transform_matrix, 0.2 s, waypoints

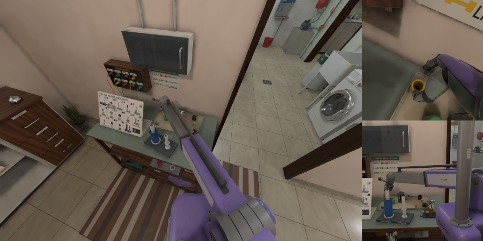R 879 412 71, 7 33 -94, 98 -21 0, 56, tips 15 12 122, 24 83 123, 6 83 123, -9 31 78, -19 32 71. Base. Head 4 49. Camera 34 178 864, 65 4 -76, 7 -100 0
matrix: 0.194 0.978 0.071 0.879 0.920 -0.207 0.332 0.412 0.340 0.001 -0.940 0.071; gripper: 0.056; thumb: 0.015 0.012 0.122; index: 0.024 0.083 0.123; middle: 0.006 0.083 0.123; ring: -0.009 0.031 0.078; little: -0.019 0.032 0.071
base: 0.000 0.000 0.000
head: 0.068 0.856

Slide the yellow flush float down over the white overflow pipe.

matrix: 0.193 0.979 0.069 0.879 0.920 -0.205 0.333 0.411 0.340 -0.001 -0.941 0.046; index: 0.024 0.082 0.123; little: -0.018 0.032 0.071
